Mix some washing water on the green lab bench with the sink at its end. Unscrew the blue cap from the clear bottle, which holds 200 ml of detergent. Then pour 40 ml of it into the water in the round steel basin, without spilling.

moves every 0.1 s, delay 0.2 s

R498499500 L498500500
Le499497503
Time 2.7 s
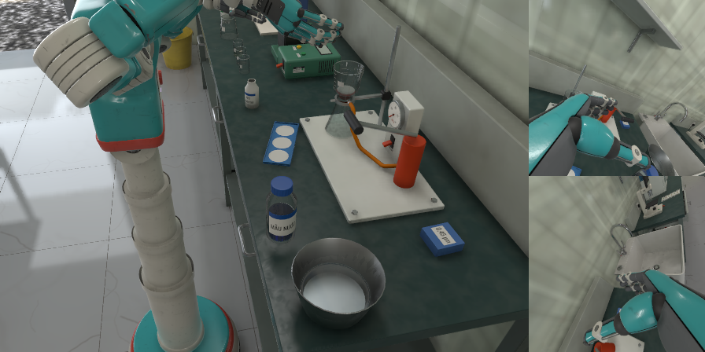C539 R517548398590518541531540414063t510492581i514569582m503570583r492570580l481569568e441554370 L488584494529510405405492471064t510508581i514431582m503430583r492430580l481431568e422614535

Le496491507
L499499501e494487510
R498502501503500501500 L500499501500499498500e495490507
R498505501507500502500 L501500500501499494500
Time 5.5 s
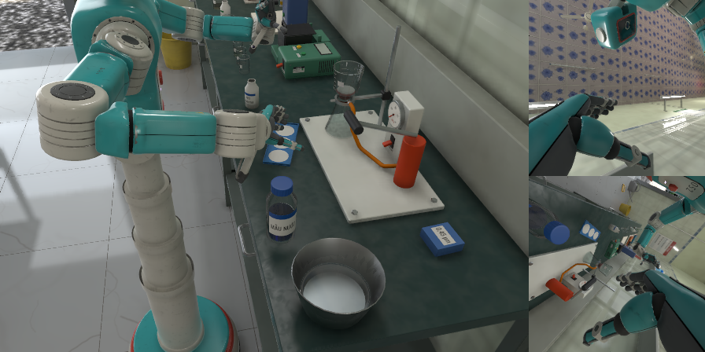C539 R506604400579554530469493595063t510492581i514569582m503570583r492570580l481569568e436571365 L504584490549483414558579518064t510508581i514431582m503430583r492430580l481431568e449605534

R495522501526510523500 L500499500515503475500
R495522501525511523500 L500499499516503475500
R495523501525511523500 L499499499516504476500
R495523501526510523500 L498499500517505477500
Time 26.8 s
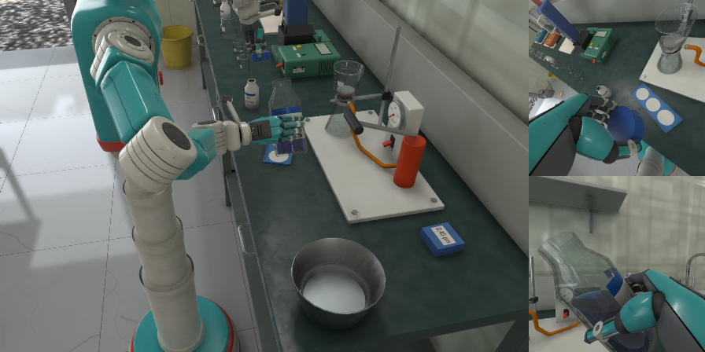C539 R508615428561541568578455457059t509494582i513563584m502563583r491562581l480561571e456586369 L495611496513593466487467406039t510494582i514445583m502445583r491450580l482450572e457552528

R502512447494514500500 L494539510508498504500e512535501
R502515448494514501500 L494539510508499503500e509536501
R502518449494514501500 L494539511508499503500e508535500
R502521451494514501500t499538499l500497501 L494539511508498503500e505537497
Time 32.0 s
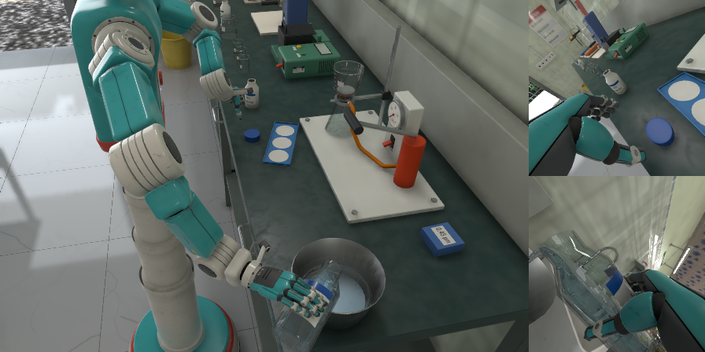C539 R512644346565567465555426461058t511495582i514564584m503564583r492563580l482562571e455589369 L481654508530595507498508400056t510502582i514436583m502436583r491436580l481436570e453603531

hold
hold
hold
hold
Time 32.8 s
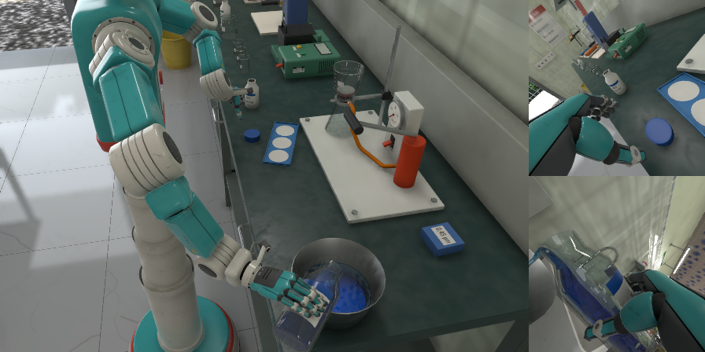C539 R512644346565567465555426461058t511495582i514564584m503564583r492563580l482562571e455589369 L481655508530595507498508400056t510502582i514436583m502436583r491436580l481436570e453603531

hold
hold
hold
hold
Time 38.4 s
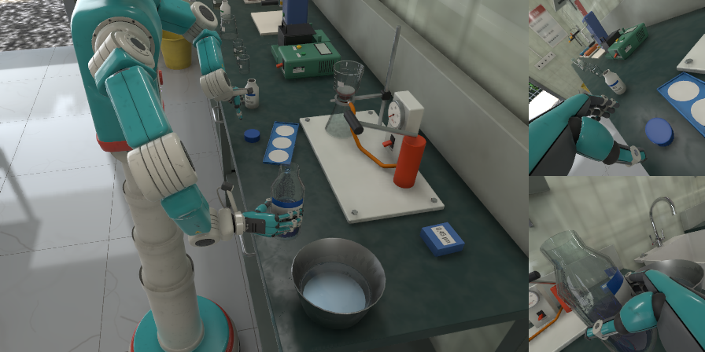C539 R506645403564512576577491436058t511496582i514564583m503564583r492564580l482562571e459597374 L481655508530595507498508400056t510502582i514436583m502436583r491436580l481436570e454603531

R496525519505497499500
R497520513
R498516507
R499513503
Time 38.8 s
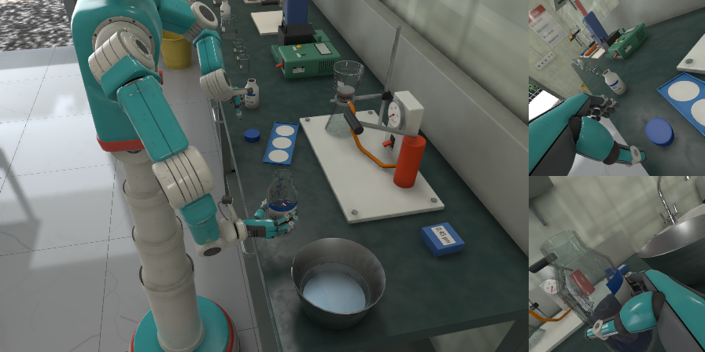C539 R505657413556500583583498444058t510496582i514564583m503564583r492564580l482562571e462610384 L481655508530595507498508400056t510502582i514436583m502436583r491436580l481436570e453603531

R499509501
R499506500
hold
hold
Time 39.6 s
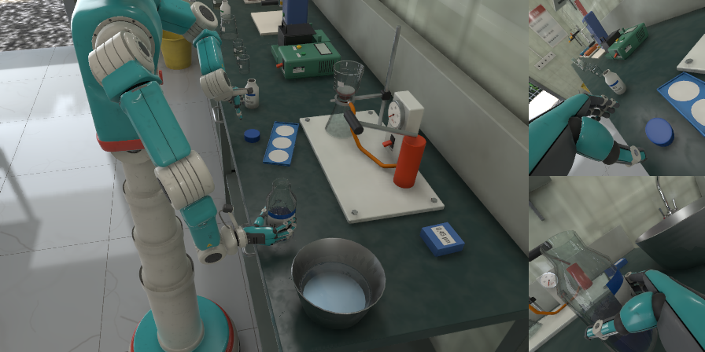C539 R504664415557500582582498443058t510496582i514564583m503564583r492564580l482562571e461617390 L481655508530595507498508400056t510502582i514436583m502436583r491436580l481436570e454603531

hold
hold
hold
hold
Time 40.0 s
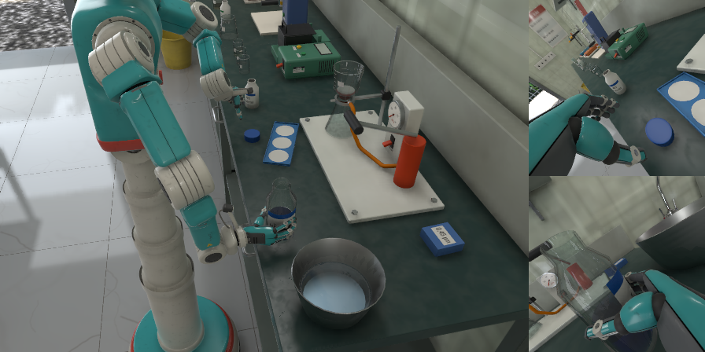C539 R504664415557500582582498443058t510496582i514564583m503564583r492564580l482562571e461617390 L481655508530595507498508400056t510502582i514436583m502436583r491436580l481436570e454603531

hold
hold
hold
Rt501526501i500488501m500492500r500497500 Lt500505500i500494499m500494500r500494500l500496498
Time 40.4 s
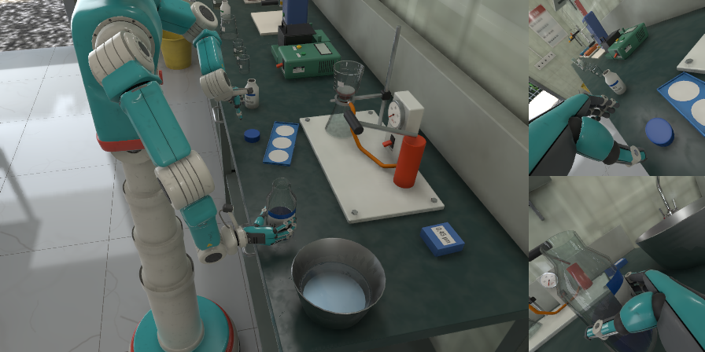C539 R504664415557500582582498443058t510496582i514564583m503564583r492564580l482562571e461617390 L481655508530595507498508400056t510502582i514436583m502436583r491436580l481436570e454603531

Rt500504501i500498500m500499500r500499500l500499500
Rt500498500i500502500m500502500r500502500l501500500 Ll500496498
Rt500497499i500503499m500504500r500504500l500502499 Lt500502500
Rt500495497i500508496m500510497r500510498l500506497
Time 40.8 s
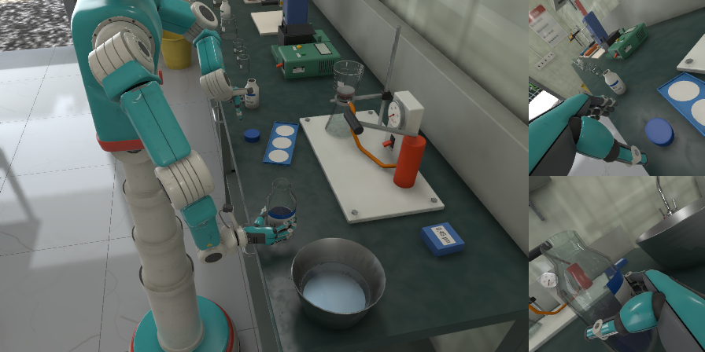C539 R504664415557500582582498443060t511495582i514565583m503565583r492564580l482562571e461617390 L481655508530595507498508400064t510506582i514431582m502432583r491432580l481433569e454603531

Rt500487493i500520487m500520490r500521490l498521483
Rt499482487i500522484m500517490r500518490l498519485
Rt499487491i500515489m500512492l499512489
Rt500495494i500505494m500505495r500505495l499504495
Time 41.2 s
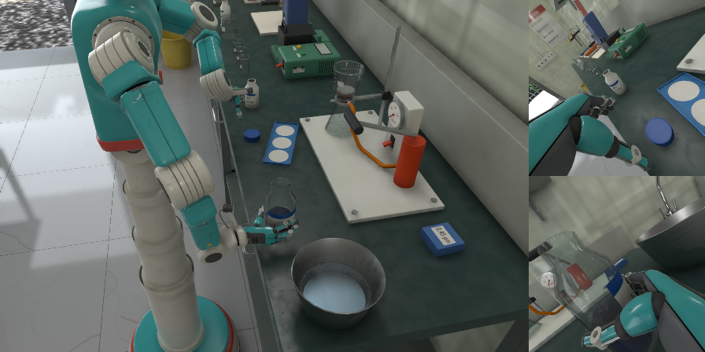C539 R504664415557500582582498443063t510488579i514573581m502575580r492575578l481570567e461617390 L481655508530595507498508400064t510508581i514430582m502430583r491430580l481431568e454603531

Rt499499498i500500499m500503498
R497499497
R493499491t500500499
R487496483t501500500
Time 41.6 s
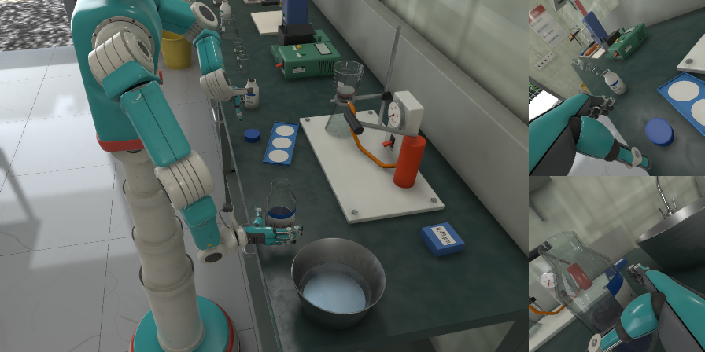C539 R504664415557500582582498443063t510475570i514588569m502587571r492587569l480583555e461617390 L481655508530595507498508400064t510508581i514430582m502430583r491430580l481431568e454603531

R482490474
R479483470e496482478
R479477470e494477475
R481476473e491477476
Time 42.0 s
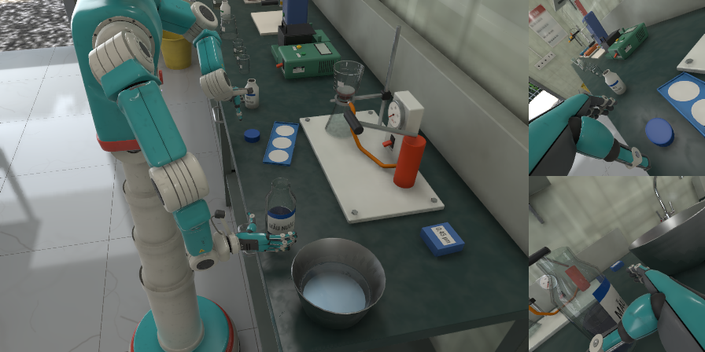C539 R500662408556500583583498444063t510475570i514587570m502588571r492588568l479583554e459614386 L481655508530595507498508400064t510508581i514430582m502430583r491430580l481431568e454603531

R485479480
R490485487
hold
R498498499
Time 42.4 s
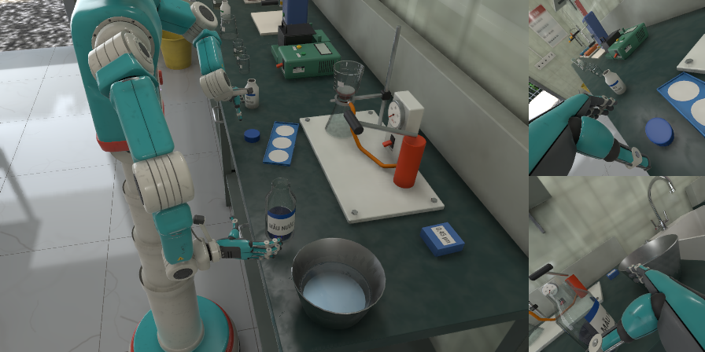C539 R492653396557500582582498443063t510475570i514587570m502588571r492588568l479583554e455604375 L481654508530595507498508400064t510508581i514430582m502430583r491430580l481431568e454603531

hold
hold
hold
hold
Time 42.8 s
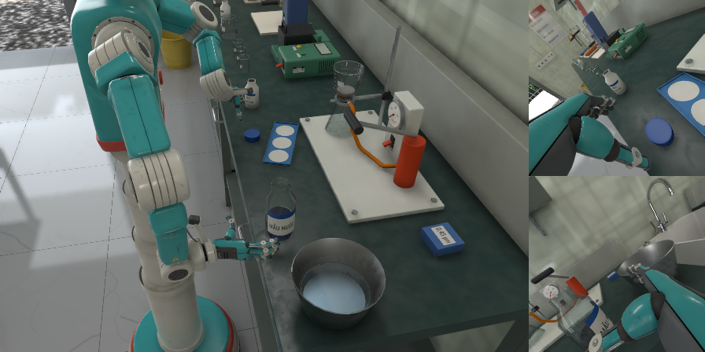C539 R491652395557500582582498443063t510475570i514587570m502588571r492588568l479583554e455603375 L481655508530595507498508400064t510508581i514430582m502430583r491430580l481431568e454603531

hold
hold
hold
hold
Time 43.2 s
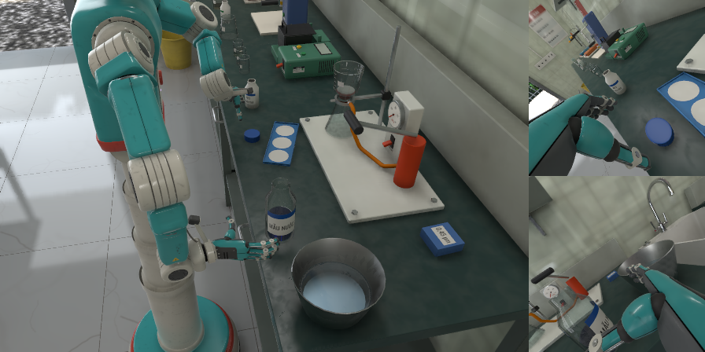C539 R491652395557500582582498443063t510475570i514587570m502588571r492588568l479583554e455604375 L481655508530595507498508400064t510508581i514430582m502430583r491430580l481431568e454603531

hold
hold
hold
hold
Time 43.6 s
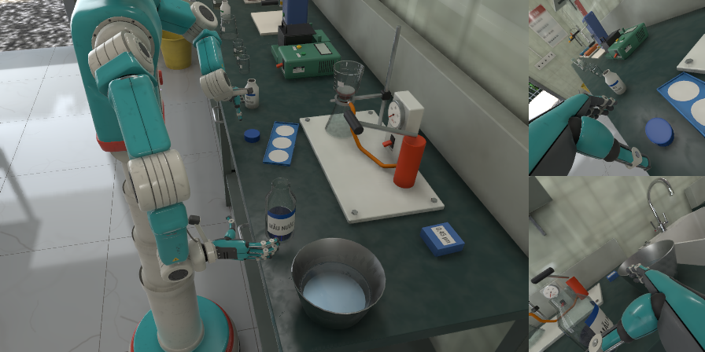C539 R491652395557500582582498443063t510475570i514587570m502588571r492588568l479583554e455604375 L481655508530595507498508400064t510508581i514430582m502430583r491430580l481431568e454603531

hold
hold
hold
hold
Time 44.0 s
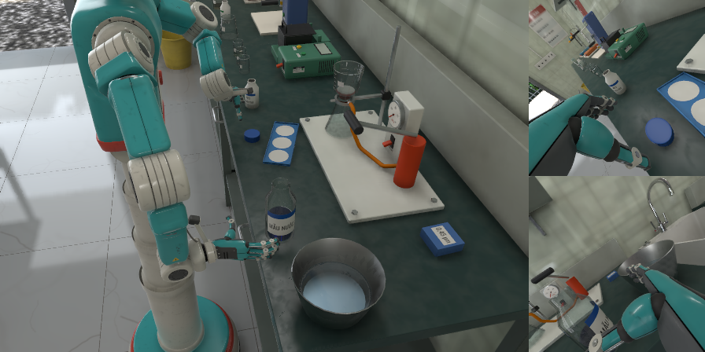C539 R491652395557500582582498443063t510475570i514587570m502588571r492588568l479583554e455604375 L481655508530595507498508400064t510508581i514430582m502430583r491430580l481431568e454603531

done
